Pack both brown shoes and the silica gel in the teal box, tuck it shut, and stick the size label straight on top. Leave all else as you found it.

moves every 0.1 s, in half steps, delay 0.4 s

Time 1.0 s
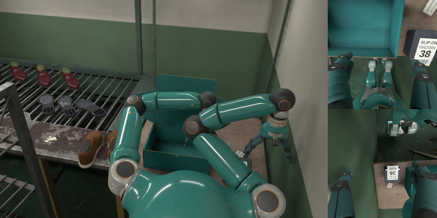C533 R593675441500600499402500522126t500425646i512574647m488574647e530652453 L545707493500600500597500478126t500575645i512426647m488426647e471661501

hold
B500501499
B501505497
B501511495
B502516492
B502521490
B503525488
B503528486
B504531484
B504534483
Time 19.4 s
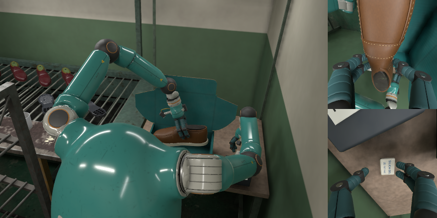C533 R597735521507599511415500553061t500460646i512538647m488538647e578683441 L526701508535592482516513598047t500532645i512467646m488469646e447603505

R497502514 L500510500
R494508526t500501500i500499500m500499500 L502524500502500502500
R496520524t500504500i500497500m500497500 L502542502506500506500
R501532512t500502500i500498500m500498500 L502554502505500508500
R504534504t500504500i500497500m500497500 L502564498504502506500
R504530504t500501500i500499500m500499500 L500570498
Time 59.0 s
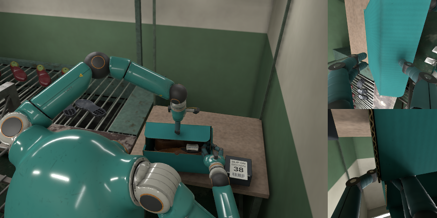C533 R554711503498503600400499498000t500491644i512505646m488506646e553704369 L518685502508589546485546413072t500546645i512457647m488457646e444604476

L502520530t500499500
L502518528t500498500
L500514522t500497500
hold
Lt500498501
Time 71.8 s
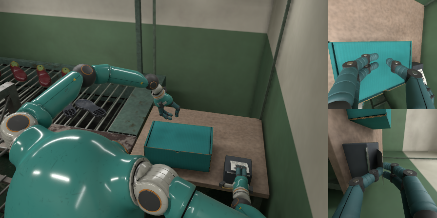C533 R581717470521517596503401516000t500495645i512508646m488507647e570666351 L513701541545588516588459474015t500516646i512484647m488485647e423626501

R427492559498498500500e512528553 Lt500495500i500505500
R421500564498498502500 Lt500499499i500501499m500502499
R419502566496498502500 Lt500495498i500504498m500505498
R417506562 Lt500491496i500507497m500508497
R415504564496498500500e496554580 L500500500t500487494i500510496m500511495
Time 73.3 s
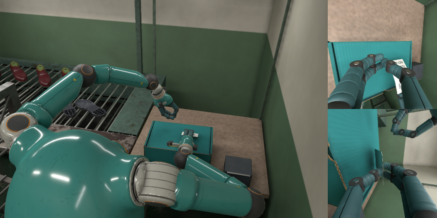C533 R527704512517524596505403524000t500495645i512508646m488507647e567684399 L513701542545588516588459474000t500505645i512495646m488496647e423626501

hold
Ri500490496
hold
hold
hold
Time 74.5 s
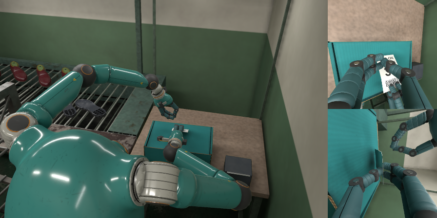C533 R518703518516526595504403525000t500495645i512508646m488507647e562688409 L513701542545588516588459474000t500505645i512495646m488496647e423626501

hold
hold
hold
hold
hold
hold
hold
hold
hold
hold
hold
hold
hold
Rt500511495i500489495m500490496
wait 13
R500506500494500502500
R500512498488500503500 L500502498
R500512498484498503500 L508508497
R500514498484498503500 L517518493
R500514498486500503500 L525528490
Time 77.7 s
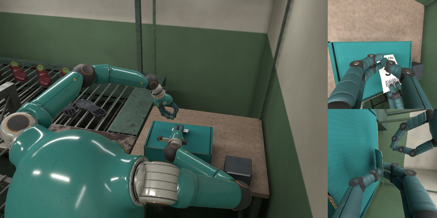C533 R518703518516526595504403525000t500494645i512507646m488507647e562688409 L513701542545588516588459474000t500505645i512495646m488496647e423626501

R500512496486500503500e505482510 L531534486
R498506498e505484508 L533536487
L531534486
L523538490
L517534493
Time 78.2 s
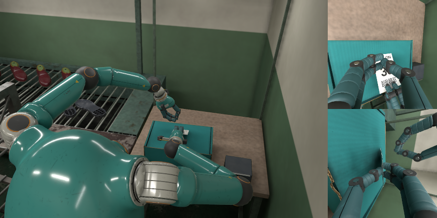C533 R517708517514540591506408539000t500494645i512507646m488507647e563683412 L517706540545588516588459474000t500505645i512495646m488496647e428632499

L508532497
L502530498
L498522502
L498516500
L500514498
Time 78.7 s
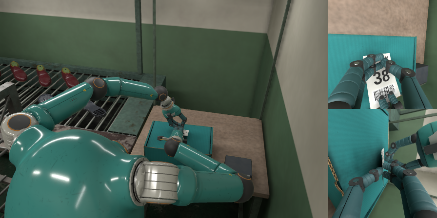C533 R517708517514542590507409541000t500494645i512507646m488507647e564683412 L524715537545588516588459474000t500505645i512495646m488496647e434639496

Li500501499
L502512498
Li500501499
hold
Lm500498501
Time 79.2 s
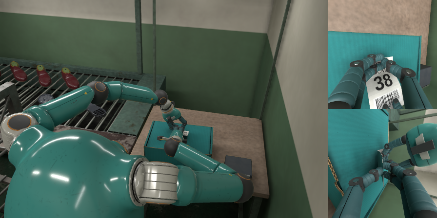C533 R517708517514542590506409541000t500494645i512507646m488507647e564683412 L524718537546587516587459474000t500505645i512495646m488500644e434642495

R502498502 Li500501500
R502498504 Lt500498499m500497502
Lm500497502
hold
hold
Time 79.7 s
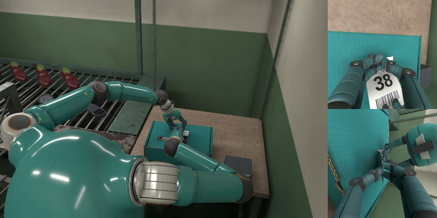C533 R517708517514542590507409541000t500494645i512507646m488507647e564683412 L524718537546588516587459474000t500506646i512496646m488500644e434642495

Rt500506497i500495497m500495498
Rt500499500i500499500m500499500 Lm500496502
Rt500498500i500502500m500502500 Lt500498499
Rt500497500i500503500m500503500
Rt500497500i500504500m500504500 Lt500499499
Ri500502500m500503500
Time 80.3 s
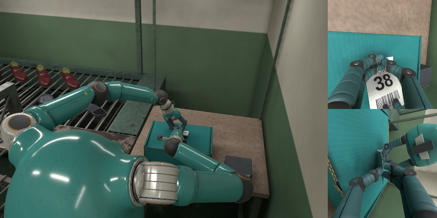C533 R517708517514542590506409541000t500494645i512507646m488507647e564683412 L524718537546588516587459474000t500506645i512496646m488500644e434642495

Rt500498500 Lt500499499
Rt500498500i500499500
Rt500494500i500502500m500503500 Lt500499499
Rt500494500 Lm500495502
Rt500494500
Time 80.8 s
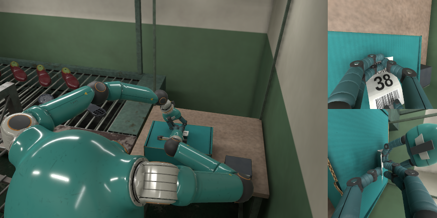C533 R517708518514542590506409541003t500491645i512511646m488510647e564683412 L524718537546588516587459474000t500506645i512496646m488500644e435642495

hold
R500500496t500495500i500504500m500503500
R499498486i500503500
R498496476t500494500i500505500m500504500
R497494466t500498500 Lt500499499
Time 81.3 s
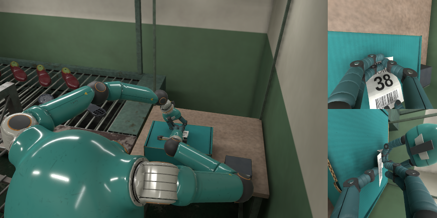C533 R517708518514542590506409541011t500485645i512512646m488513647e564683412 L524719537546588516587459474000t500507645i512496646m488500643e435642495

R505492464t500498500i500505500m500505499 L502504498
R518492469 L502496498
R532490476t500497500i500506500m500506500 L501488492
R542488479i500504500 L498480480
R546488481t500496500i500506500m500505500 L495482467
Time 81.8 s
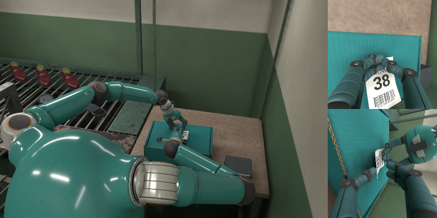C533 R517707512514542590507409541022t500478645i512517646m488517647e565683409 L524719537546588516587459474000t500507644i512496646m488499643e435642495

R548490482t500497500i500504500e525460464 L491492455t500497499i500502499m500501500
R548490482t500495500i500505500m500505500 L493504459t500493497i500506498m500505498
R547490484i500504500m500504500 L496516480t500490495i500508496m500508496
R549490484t500495500i500505500m500506500 L499524492t500496499i500503499m500504499
R550490482t500496500i500504500 L498528498t500501501i500499500m500500501
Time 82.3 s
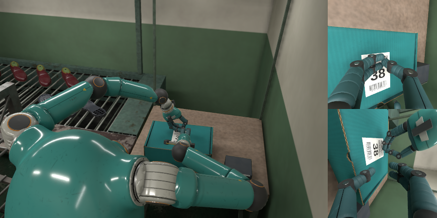C533 R526704506514542590506409541031t500475645i512523646m488523647e571677399 L524715533546588516588459474000t500506644i512496646m488495646e433636496

R550488482t500495500i500505500m500506500 L500520500m500499501
R550490482t500496500i500504500m500504500 L500514500
R543492485t500496500i500504500m500504500 L500506498
R533494491i500503500 L500492498i500501500
R523494494500500502500 L499484490t500499499
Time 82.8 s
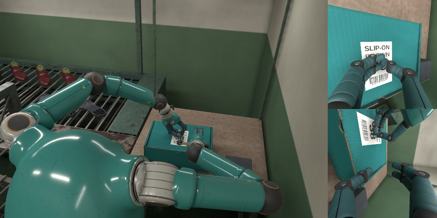C533 R539701501514542590506409541044t500469645i512530647m488530646e576666389 L522719527546588516587459474000t500505644i512497646m488498645e432633496

R510496497 L496480476
L495486463e505454486
L493496457e509458485
R500502500 L495508465t500499500
L497520484m500501500
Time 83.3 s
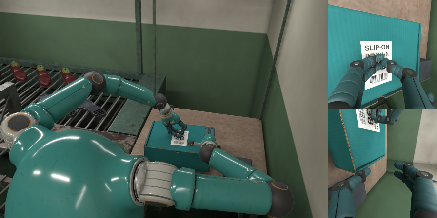C533 R549699497513542590507409541054t500464645i512535647m488535646e578658380 L522717526545588516588459474000t500506644i512496646m488496646e432629496

L500522496
L500522500
L500516502
Lt500498500
L500512500
